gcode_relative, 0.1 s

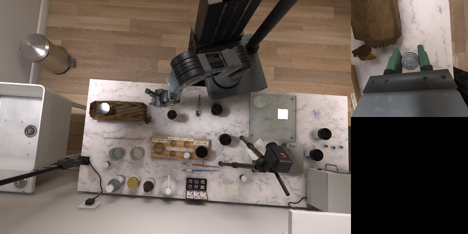R 76 -417 58, -19 -63 -75, -96 29 0, 37. Base. Camera 312 -336 1175, -10 2 -100, 23 97 0

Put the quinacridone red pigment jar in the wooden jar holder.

G91 G1 X15.9 Y-1.6 Z14.5 A0.1 B0.0 C2.4 S26.5
